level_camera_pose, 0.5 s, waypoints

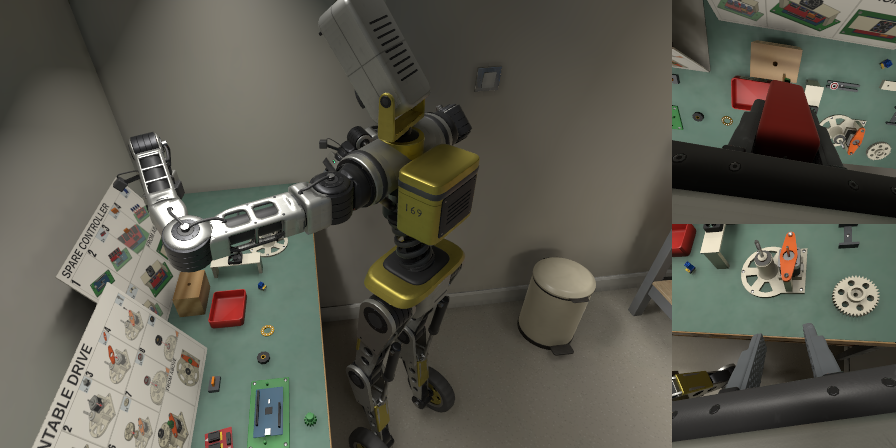R -95 765 1157, -64 73 -24, -34 1 94, 42. L -439 636 850, 1 100 0, -1 0 100, 42. Base. Camera 902, -3 61 79, 100 6 0
R476691539436573476466501594042 L390659463501600500499500600042 B500500500

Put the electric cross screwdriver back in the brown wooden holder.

L387665458500600500493500600032
